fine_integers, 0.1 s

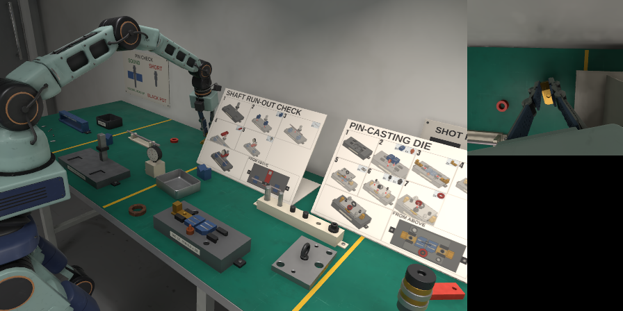R 744 174 64, 25 10 -96, 40 -91 1, 19. Base. Camera -123 -914 601, 62 66 -42, 75 -66 5
74423,17422,6412,-30006,-6340,-4087,1936,0,0,0

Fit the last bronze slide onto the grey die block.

73991,17308,12303,-30081,-6156,-4027,947,-4,-8,0
